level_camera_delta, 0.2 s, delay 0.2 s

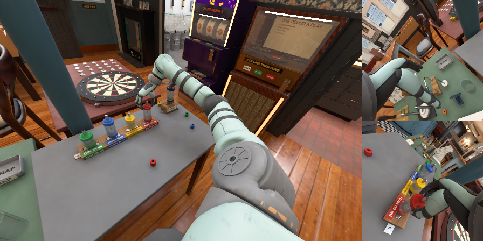R -122 393 523, 1 100 0, -84 1 -55, 37, tips 13 13 105, 18 64 105, 4 62 105. L -482 231 28, 0 100 0, 79 0 -61, 81, tips 13 10 103, 18 -89 104, 3 -90 105. Base. Head -52 37. Camera 515, 7 67 74, 99 -11 0

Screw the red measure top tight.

R499501501501523500481t502522495i499486497m500494498 L500500500 B500500500
